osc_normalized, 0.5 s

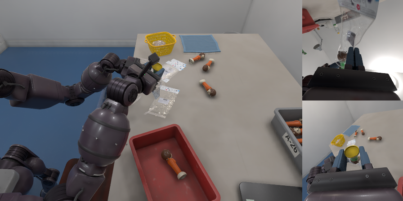R 847 267 267, 52 84 -17, 79 -54 -29, 36. L 815 372 166, 95 -28 -15, 31 84 43, 2. Camera 856 -270 655, -3 71 -71, 100 3 -2

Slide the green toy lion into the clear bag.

[0.003, 0.115, -0.200, 0.000, 0.000, 0.000, 0.37, 0.000, -0.001, 0.000, 0.000, 0.000, 0.000, 1.00]
